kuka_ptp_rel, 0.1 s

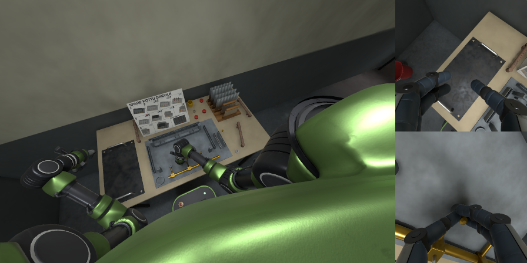R joints -27 -1 80 23 -86 70, 400 -51 45, 20 -20 -96, 67 -69 28, 0, tips 0 -9 144, 12 1 142, -12 13 147. L joints 33 1 126 36 -99 97, 481 415 356, 32 30 -90, 57 -82 -6, 30, tips 0 24 146, 12 -23 147, -12 -23 147. Torso joints 816. Base. Camera 93 -23 1003, 44 -19 -88, -39 -92 0

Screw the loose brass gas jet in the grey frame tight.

R: PTP_REL {A1 2.61, A2 -1.19, A3 0.91, A4 4.05, A5 4.68, A6 6.47}
L: PTP_REL {A1 0.01, A2 -0.03, A3 0.06, A4 0.01, A5 -0.01, A6 0.01}
L: GRIP(30.0)
